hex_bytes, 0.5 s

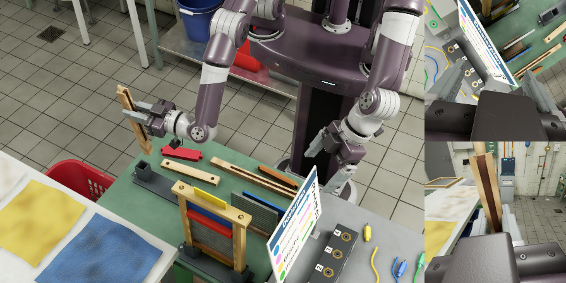R -275 967 960, -91 1 40, 40 -14 91, 23. L 211 927 700, -44 90 -7, -28 -6 96, 94. Base. Camera 1305, -4 76 65, 100 5 0

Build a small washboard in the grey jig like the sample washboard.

6D77DD84468681496EFFF8027FD802800800800000800800800
